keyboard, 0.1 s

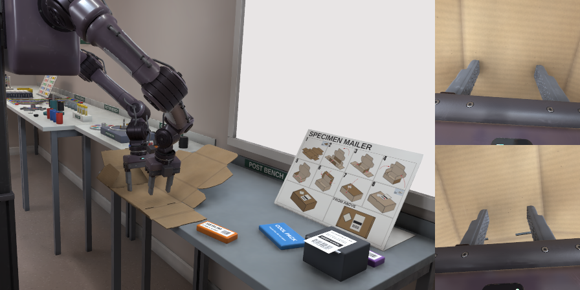R -177 462 1307, -13 97 20, 84 0 54, 54. L -261 489 1413, 10 99 -12, -79 0 -61, 80. Base. Camera 505, 1 22 98, 100 -6 0

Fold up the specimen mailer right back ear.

R> d10 r4 s10 i2 e3 j1 x18
